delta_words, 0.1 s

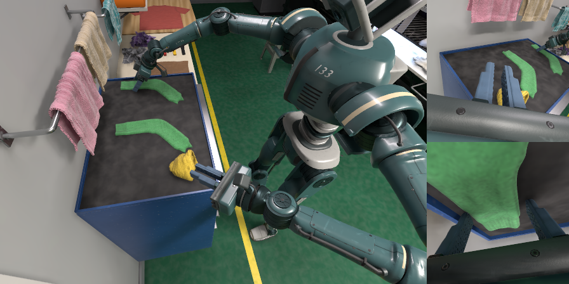R -348 662 869, -57 81 -8, 14 1 -99, 77. L -20 468 272, -84 17 52, 52 -1 85, 13. Base. Camera 1639, 3 79 62, 100 -4 0

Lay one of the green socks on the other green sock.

R right 0 tipaway 0 close 4 L right 0 B500500500
